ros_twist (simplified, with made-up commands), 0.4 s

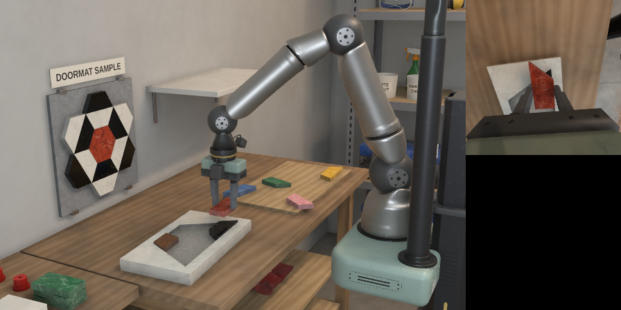R 424 209 944, 0 -1 -100, -100 -2 0, 44. Camera -307 1464 1490, 47 -84 -28, -88 -48 -2

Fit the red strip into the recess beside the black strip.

twist: {linear: {x: -0.014, y: 0.223, z: -0.038}, angular: {x: 0.00, y: 0.00, z: 0.07}}
gripper: {position: 0.034}
